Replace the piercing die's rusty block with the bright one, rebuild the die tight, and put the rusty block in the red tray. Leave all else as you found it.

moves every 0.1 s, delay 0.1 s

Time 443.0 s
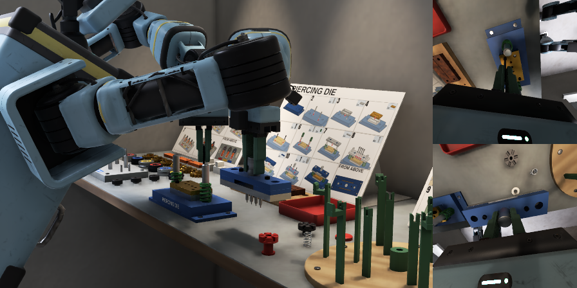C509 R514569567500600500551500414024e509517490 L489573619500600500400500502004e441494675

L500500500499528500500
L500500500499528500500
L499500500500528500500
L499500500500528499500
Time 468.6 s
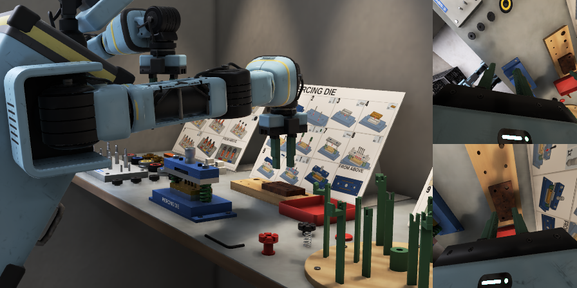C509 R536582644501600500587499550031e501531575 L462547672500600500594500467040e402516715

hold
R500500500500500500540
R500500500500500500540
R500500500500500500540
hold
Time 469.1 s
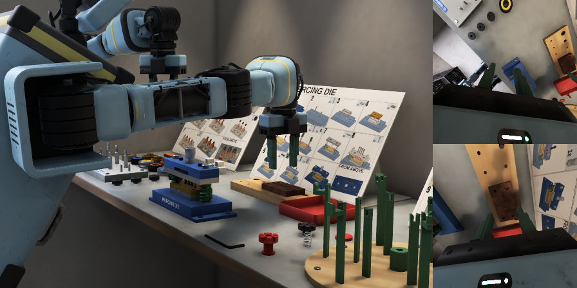C509 R536582644501600500587499550056e501531575 L462547672500600500594500467040e402516715

hold
hold
hold
R500503500
R500507500500499500500
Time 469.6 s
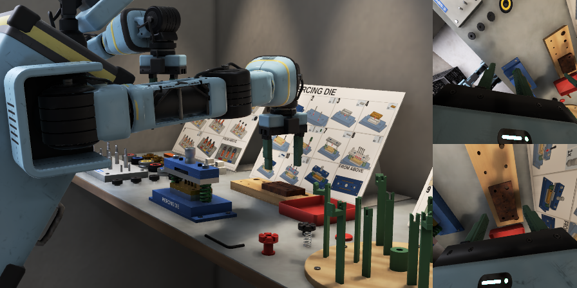C509 R536582644501600500587499550075e501531575 L462547672500600500594500467040e402516715

R500514500
R500521501500499500500
R500525501
R500525501
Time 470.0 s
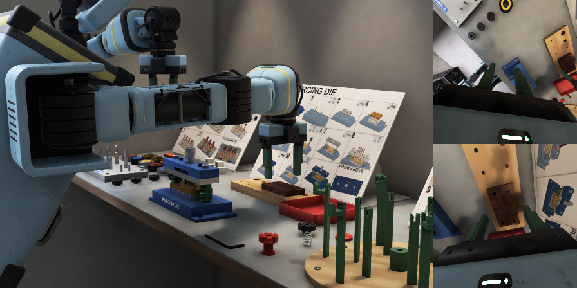C509 R536589644501600500586500551075e501534575 L462547672500600500594500467040e402516715

R500519500
R500512500
R501505500
R500502500
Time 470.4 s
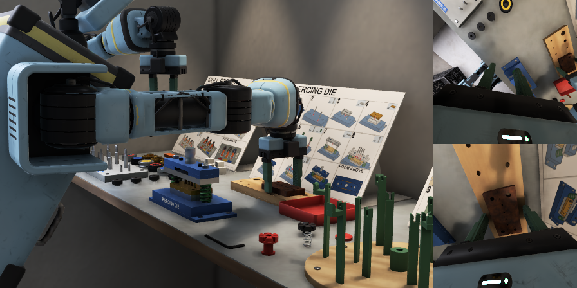C509 R536596644501600500586500551075e501539575 L462547672500600500594500467040e402516715

hold
hold
R500500500500499501460
R500500500500499501460
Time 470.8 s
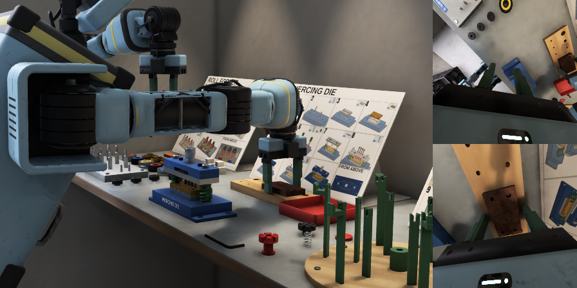C509 R536596644501600500586500551075e501539575 L462547672500600500594500467040e402516715

R500500500500500500460
R500500500500500500460
R500500500500500500490
R500500500500500500490
R500500500500500500490
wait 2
R500498500
R500494500
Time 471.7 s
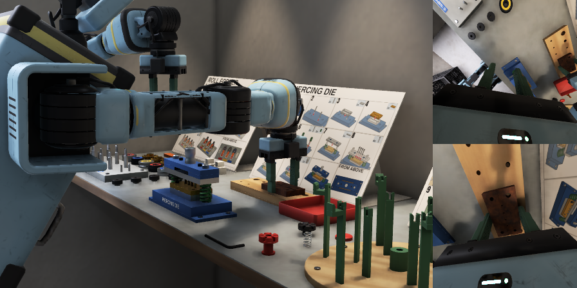C509 R536596644500600500586500551056e501539576 L462547672500600500594500467040e402516715

R500486500
R500477499
R502468495
R505466488
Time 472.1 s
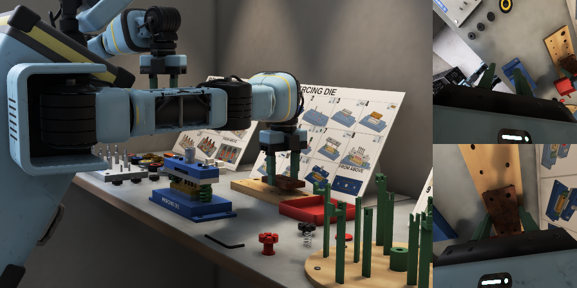C509 R536590644500600500586500551056e501537575 L462547672500600500594500467040e402516715

R510471476e517483474
R514480466e522488464
R518489457e523492454
R520496451500500500500
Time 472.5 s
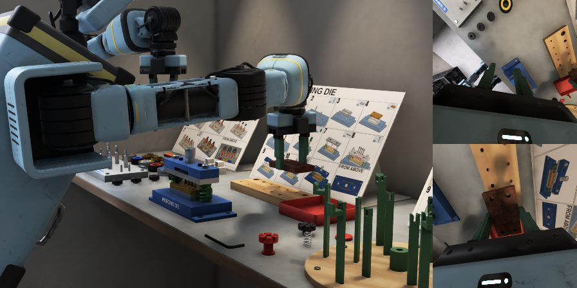C509 R541580633500600500586500551056e508530565 L462547672500600500594500467040e402516715

R521498449
R519503452500500500500
R516509461
R512515471
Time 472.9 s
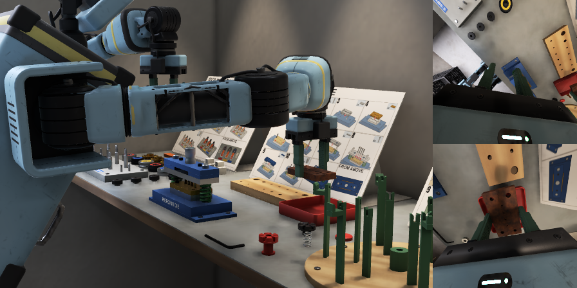C509 R550581612500600500586500551056e516531544 L462547672500600500594500467040e402516715

R507518483e502507482
R503519492e501507492
R500514498e500506497
R500507500e499504497
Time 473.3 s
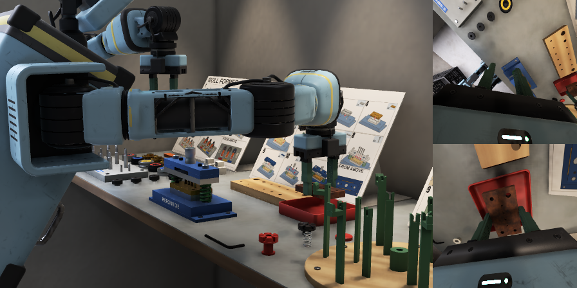C509 R553590605500600500586500551056e518535536 L462547672500600500594500467040e402515715

R500501500e500501500
Re500500500
hold
hold
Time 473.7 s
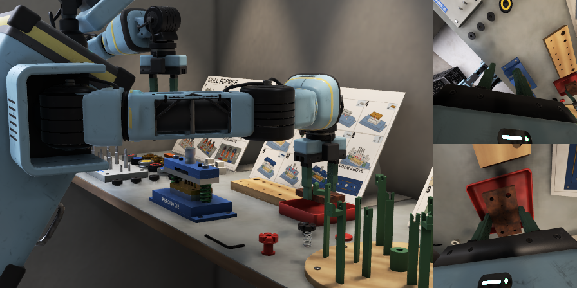C509 R553591605500600500586500551056e518536536 L462547672500600500594500467040e402516715

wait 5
R499502501
R499506502
R498512502
R499515502
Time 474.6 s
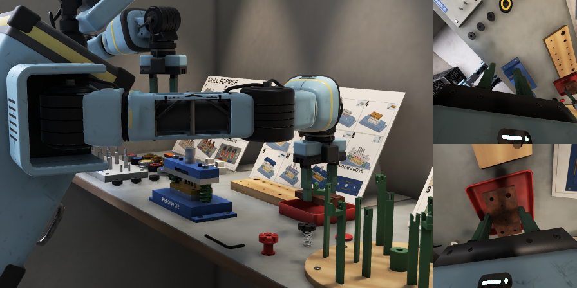C509 R552593606500600500586500551056e518537537 L462547672500600500594500467040e402516715

R499516501
R499514501501500500500
R499509500
R500503500
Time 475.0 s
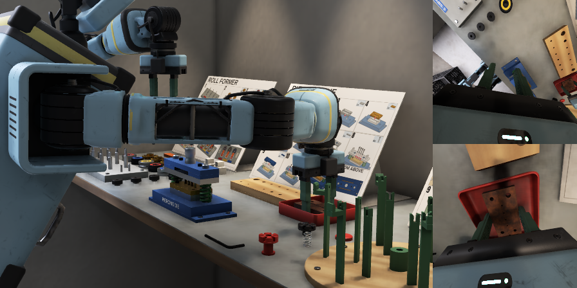C509 R552600607500600500586500551056e518541537 L462547672500600500594500467040e402516715

R500501500
hold
hold
R500498500500500500500
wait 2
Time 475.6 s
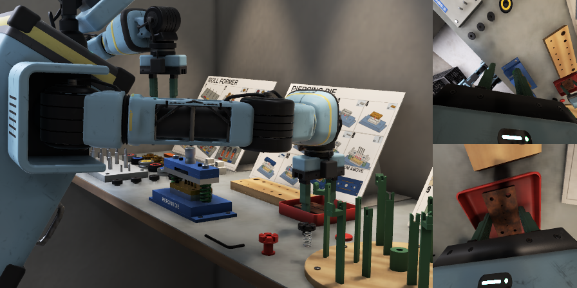C509 R552601607500600500586500551056e518541537 L462547672500600500594500467040e402516715

hold
R500500500500500500519
hold
hold
hold
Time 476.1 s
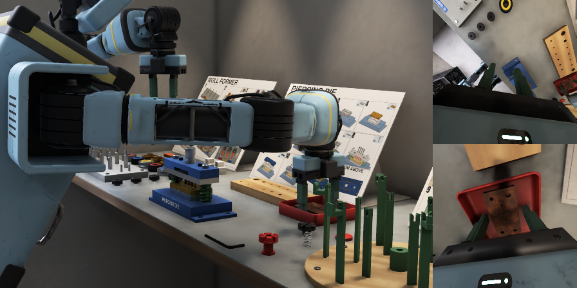C509 R552601607500600500586500551075e518541537 L462547672500600500594500467040e402516715

R500500500
R500497500
R500491500500500499500
R500479500
R500467500500500500500
